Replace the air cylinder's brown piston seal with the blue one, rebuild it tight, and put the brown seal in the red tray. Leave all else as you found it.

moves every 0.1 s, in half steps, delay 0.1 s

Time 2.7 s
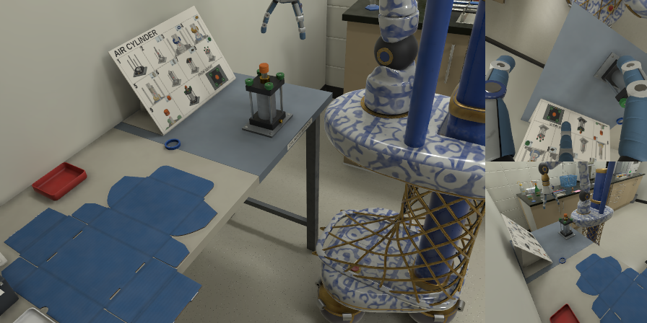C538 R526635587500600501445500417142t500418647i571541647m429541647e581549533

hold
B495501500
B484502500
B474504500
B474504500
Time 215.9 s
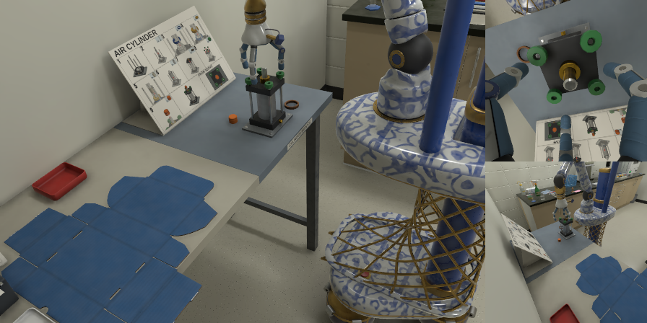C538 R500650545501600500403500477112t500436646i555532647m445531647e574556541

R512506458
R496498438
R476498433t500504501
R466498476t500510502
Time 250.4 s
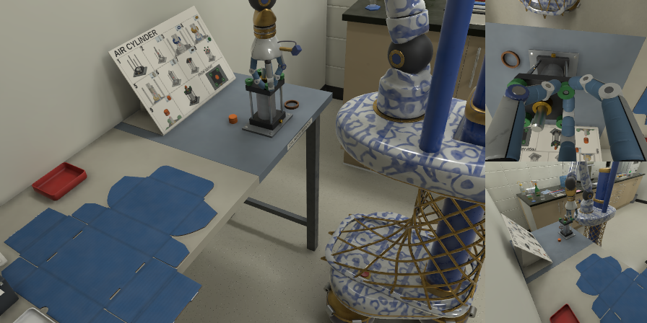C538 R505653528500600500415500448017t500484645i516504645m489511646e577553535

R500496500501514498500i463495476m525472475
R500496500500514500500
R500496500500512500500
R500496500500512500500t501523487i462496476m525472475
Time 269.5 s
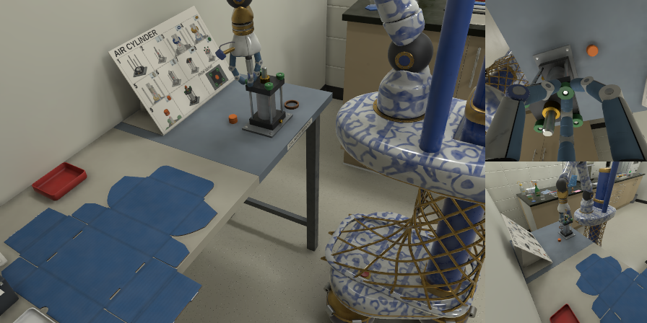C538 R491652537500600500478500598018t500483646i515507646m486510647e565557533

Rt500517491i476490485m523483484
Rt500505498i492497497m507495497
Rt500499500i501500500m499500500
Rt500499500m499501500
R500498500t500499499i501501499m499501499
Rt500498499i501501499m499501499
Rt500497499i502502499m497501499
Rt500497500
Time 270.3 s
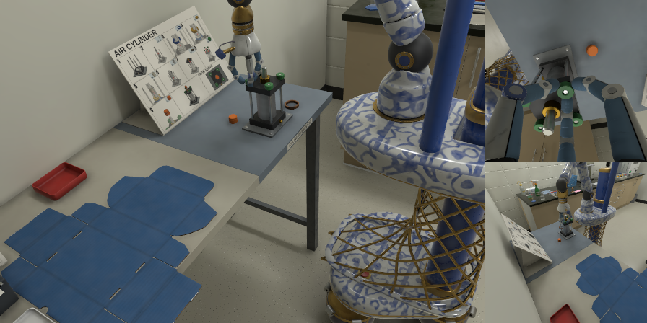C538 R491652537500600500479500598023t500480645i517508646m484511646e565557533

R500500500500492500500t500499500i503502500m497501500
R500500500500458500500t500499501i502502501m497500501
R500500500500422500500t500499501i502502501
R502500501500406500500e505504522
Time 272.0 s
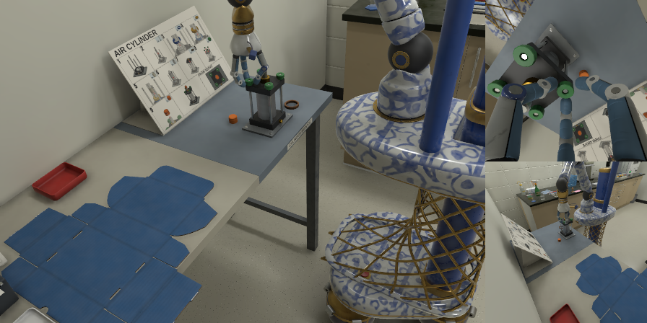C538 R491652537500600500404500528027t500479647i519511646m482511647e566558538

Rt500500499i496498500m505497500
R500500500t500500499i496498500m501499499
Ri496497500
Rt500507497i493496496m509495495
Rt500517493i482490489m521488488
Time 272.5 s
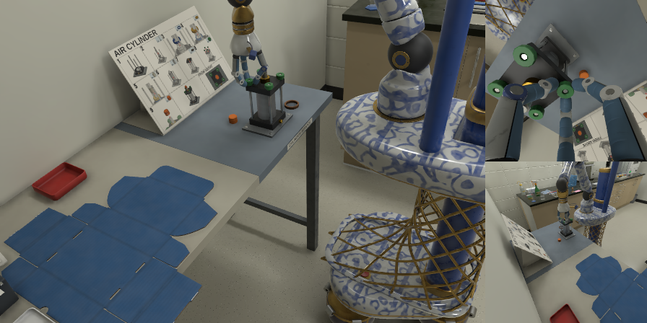C538 R491652537500600500404500528021t500480646i515509647m484509647e566558538

Rt500521490i477487484m526485483
Ri478487485m525486484
R500498500500510500500
R500498500500524500500t500518491
R500498500500532500500
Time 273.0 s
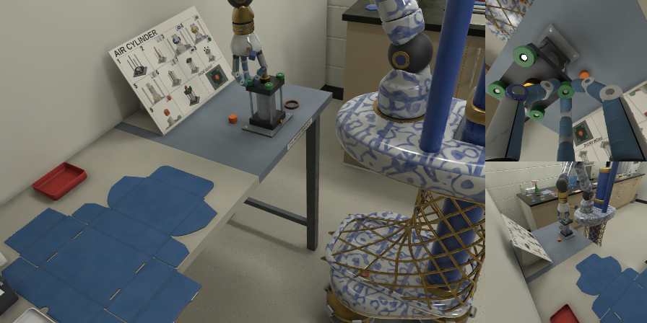C538 R491652537500600500406500533018t500482646i515508646m486508646e566558538

R500498500500536500500i477489485
R500498500500536500500
R501498498500536500500i475492485m521483485
R501498498500536500500t500519490i472492483m521481484
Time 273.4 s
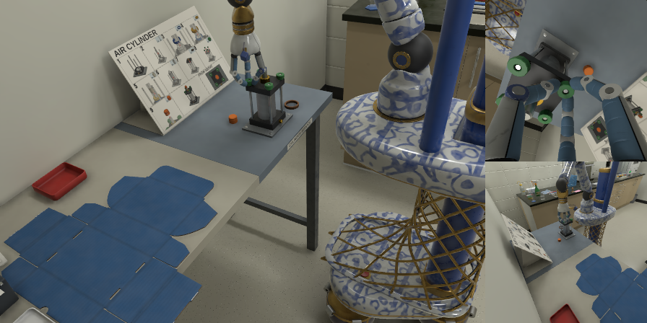C538 R491652537500600500417500556017t500482646i517504646m489511646e566557536

R498498499500536500500t500521488i469492480m523478481
R498498499500536500500t500523486i466491477m526476477
R500498500500536500500t500525485i465491475m527475475
R500498500500530500500m527474475
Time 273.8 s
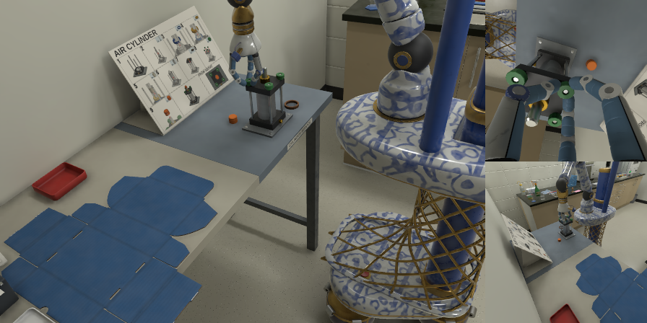C538 R491652537500600500435500576017t500483645i516504645m489511646e565557535

R500498500500520500500t500524486i464493476
R498498499500516500500i463495476m525472476
R498498499502514501500m524470475
R500498500502514501500
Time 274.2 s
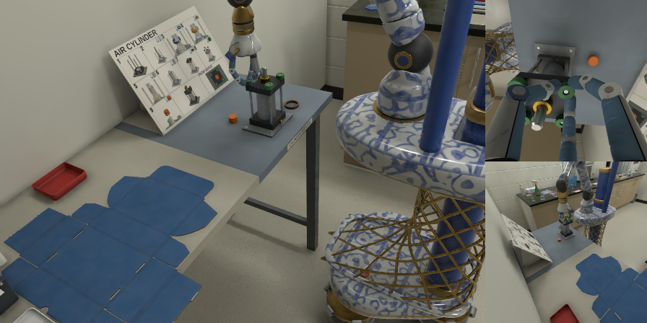C538 R491652537500600500447500585017t500484645i517502645m490513645e565557534

R500500500498496499500t501524486i462497476m523469475
R500500500498490499500
Rt501524486i462498476m522468475
hold
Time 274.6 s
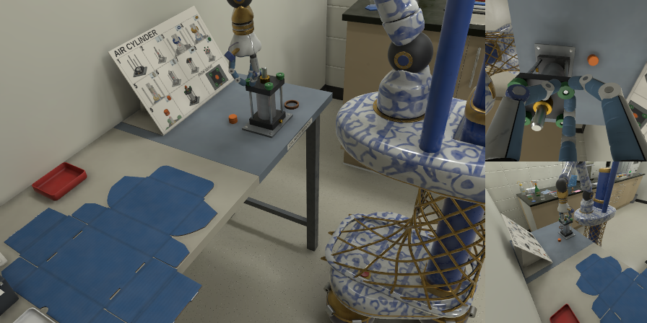C538 R491652537501600500445500584017t500483645i516503645m490513646e565557534

Rt501524486i462499476m522467475
Rt501513494i479494489m516484489
Rt500501500i501498500m501500500
Rt500499500i503496500m499501500
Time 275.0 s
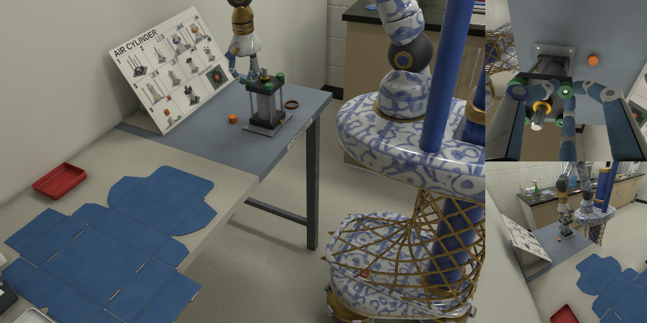C538 R491652537500600500446500584018t500482646i514509646m490513646e565557534

Rt500499499i503498500m498501500
Rt500499499i502498499m497500500
Rt500498500i503498500m497501500
Rt500495500i505500500m492501500
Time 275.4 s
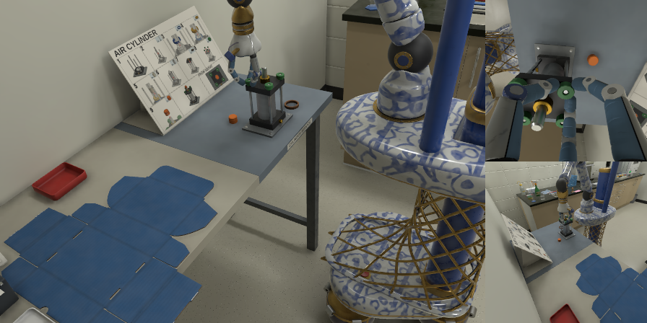C538 R491652537500600500446500584023t500480646i518507646m487515646e565557534

Rt500495501i505503501m491499501
Rt500497501i503504501m493498501
hold
R500488500i500502500m499499500
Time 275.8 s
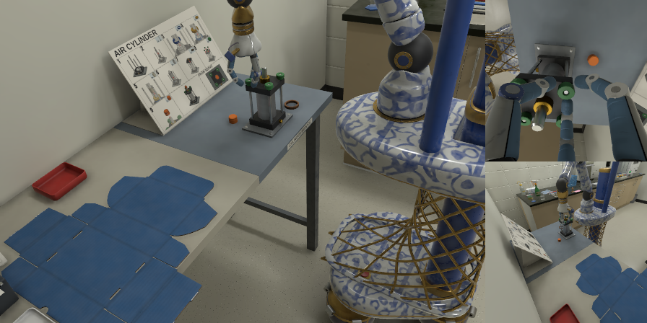C538 R491652537500600500446500584032t500475647i522510647m479513647e565557534

R500466500
R508444503500504500500i500501500
R520428506500508500500
R541434510500516500500
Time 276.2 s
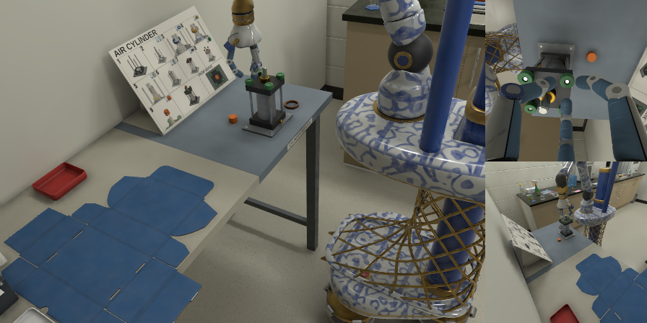C538 R493641537500600500449500586033t500476647i521512646m479513647e570554532

R567456514500526500500
R581482518500534500500
R583504519500534500500
R568532517499528497500
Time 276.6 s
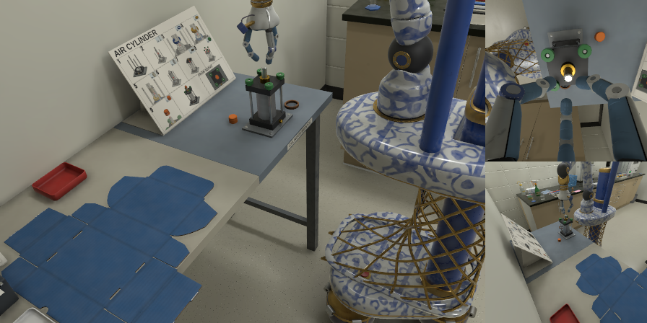C538 R507636540499600500466499594033t500476647i521512647m479513647e581550525

R541560510499516497500
R518572505501508498500
R507564500
R503540499500500500500
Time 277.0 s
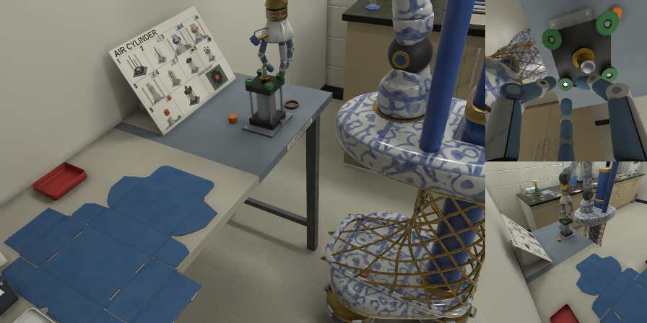C538 R515649542500600500477500597033t500476647i521512647m479513647e585549523

R500518500
hold
hold
hold
Rt500505500i496498500m504497500
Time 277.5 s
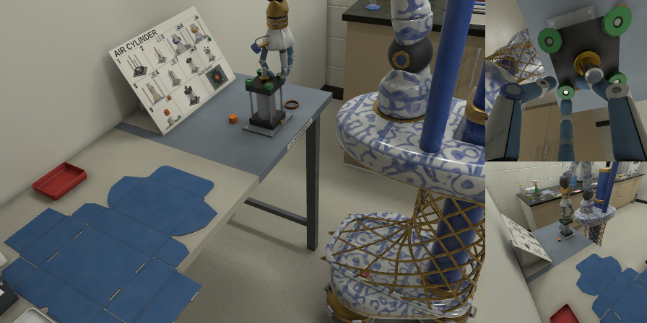C538 R515653542500600500477500597033t500476647i521512647m479513647e583550525

hold
Rt500505500i495498500m504497500
Rt500505500i495498500m505497500
Rt500505500i495498500m505497500
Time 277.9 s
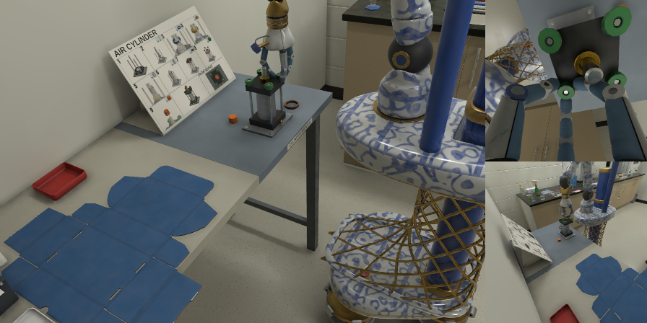C538 R515652542500600500477500597023t500481647i517510647m483510647e583550525

Rt500501500i495497500m501500500
Rt500509496i490494494m511494494
Rt500519489i478487484m523486484
Rt500523487i473484480m528484480
Rt500519489i478487485m523486484
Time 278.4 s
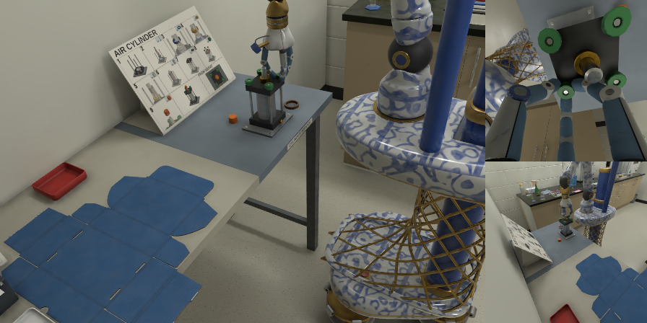C538 R515653542500600500477500597018t500483646i514509646m485509646e583550525

R500498500500506500500
R500498500500520500500m522485485
R500498500500530500500i478486485
R500498500500534500500t500520489i476486484m523483484
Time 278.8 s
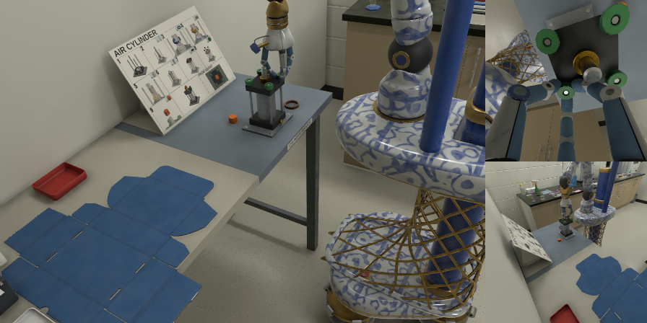C538 R515653542500600500486500599017t500483646i515508646m487510646e583550525

R500498500500536500500t500523487i473486481m524480481
R500498500500538500500t500525485i469485477m526478478
R497498501500534500500t500526484i466486475m526477477
R497498501500524500500
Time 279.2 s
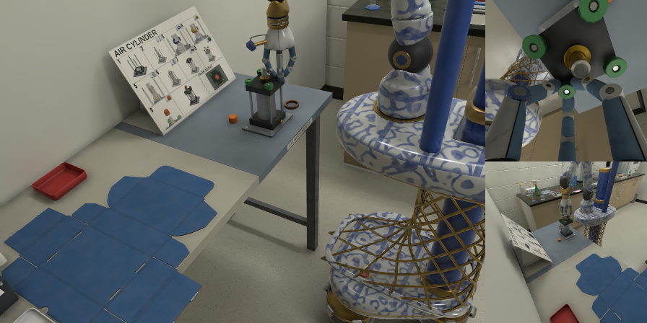C538 R515653542500600500509500600017t500483646i517505646m489511645e583550525

R496498502502516501500i464489475m524477478
R496498502502514501500
R496498502500514500500
R496498502500514500500i463491475m523475478
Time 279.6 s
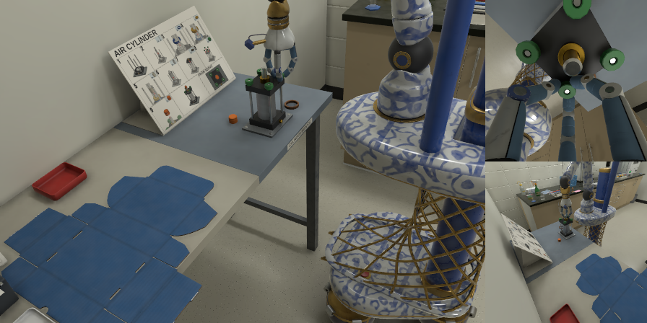C538 R515653542500600500523500597017t500484646i518504646m490511645e583550525

R496498502500512500500
R499498502500512500500t501526484i463492475m523473477
R499498502500514500500
R502498501500514500500i465494477m524471476
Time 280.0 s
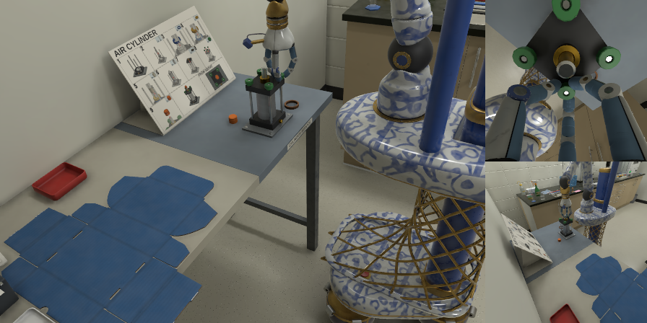C538 R515653542500600500532500595016t500484646i516503645m488512646e583550525

R502498501500512500500
R502498501502512501500t501526485i464495477m523470476
R502498501502516501500
R502498501500526500500t501526484i464497477m523469475
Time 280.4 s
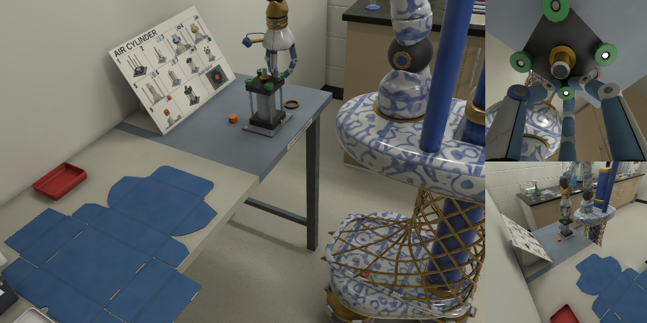C538 R514653542500600500539500592016t500484646i515503645m488512646e583550525

R502498501500530500500
R502498501500524500500t501526484i464500477m522467475
R500500500500498500500t501526485i464501478m521466475
Rt501526484i464502478m520465474
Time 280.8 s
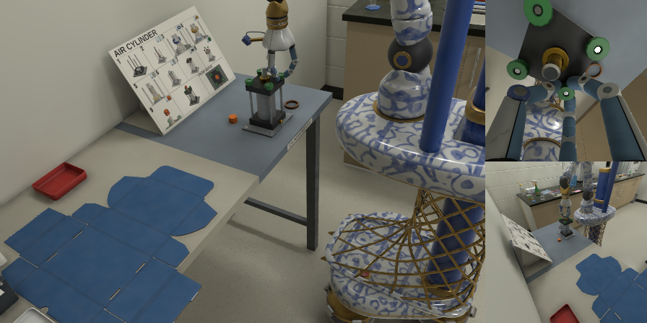C538 R514653542500600500554500584016t500484646i515501645m489513646e582550525

Rt501525484i464502478m520464474
Rt502525484i464503478
Rt502525484m520463473
Rt501522487i467499480m522468475
Rt501510496i485500494m509484493
Rt500499500i501500500m500500501
Rt500499500i501501500m499500500
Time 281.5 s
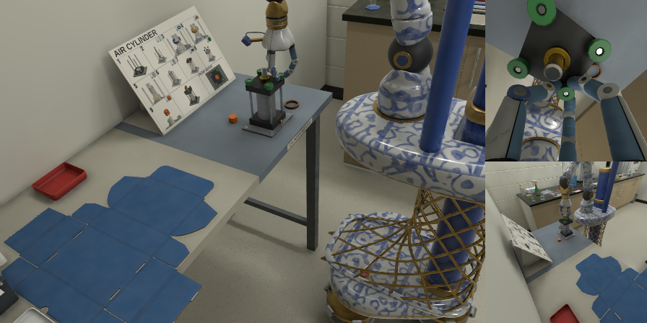C538 R514653542500600500550500586018t500483646i516501645m488514646e582550525

R502500501t500499500i501502500m498500500
Rt500499500m497500500
Rt500496500i503504500m495501500
Rt500490499i508509500m491501500
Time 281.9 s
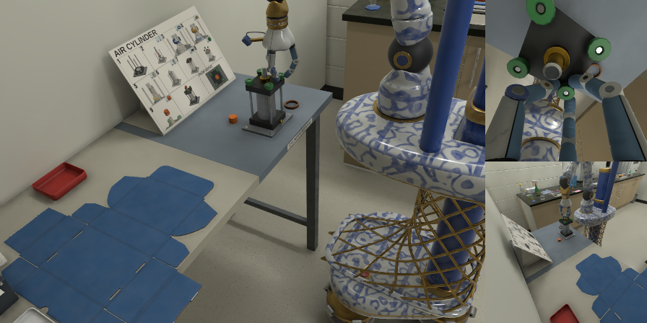C538 R515653542500600500551500586023t500481646i518503645m485515646e583550524

Rt500489500i509511501m491500500
Rt500494500i505509501
R500498500t500499501i501505501
R500480500
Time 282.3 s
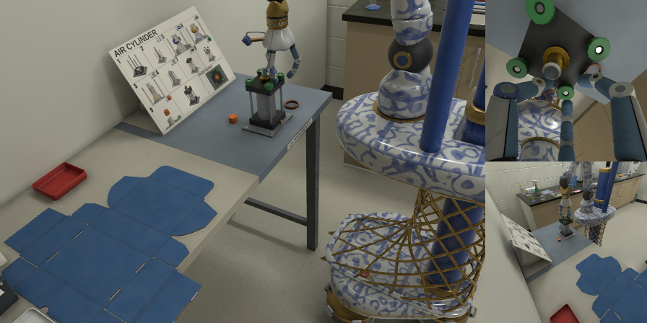C538 R515653542500600500551500586040t500472646i525513646m477515646e583550524

R498458499m499499500
R487438501500492500500i499500500
R470428502500484500500
R452442505500474500500
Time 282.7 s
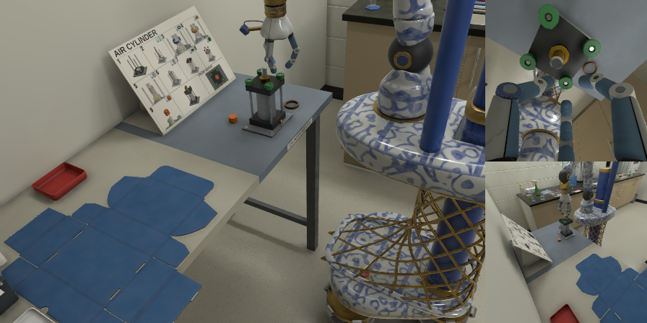C538 R513643542500600500547500588040t500472647i525514646m476514646e585549523

R436470507500466500500
R429496507498462499500
R427514506498460499500
R427528506500460500500
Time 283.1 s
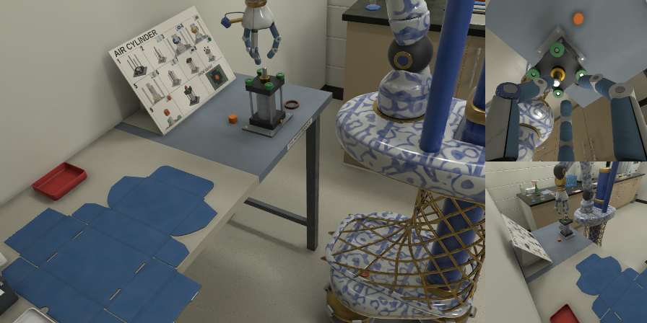C538 R499637544500600500524500597039t500472647i524514646m476514646e577551528

R430538506501462503500
R433556505501464503500
R437572505501464503500
R447590505501470503500
